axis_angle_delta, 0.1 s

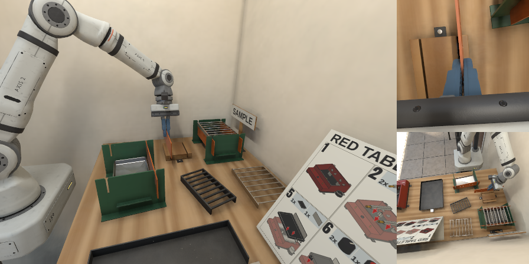R 540 163 951, 1 -34 -94, -100 -3 0, 2. Camera 468 -569 1258, 25 89 -37, 97 -26 4

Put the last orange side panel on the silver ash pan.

position: -2.3 -2.4 4.4; rotation: 0.15 -0.32 0.94 0.3; gripper: 0.0
